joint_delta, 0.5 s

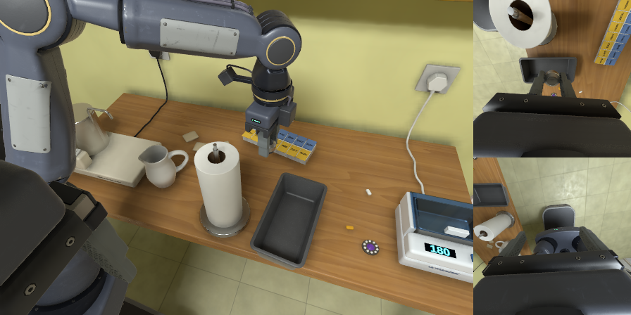R joints -57 37 -9 43 -8 115 47, 370 75 485, 0 0 -100, 0 -100 0, 110. L joints 32 11 -1 83 -17 76 140, 377 502 266, -1 0 -100, 16 99 0, 30. Torso joints 477. Camera 484 99 675, -28 62 -73, 93 36 -5

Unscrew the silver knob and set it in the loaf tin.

L554660542449477387265493
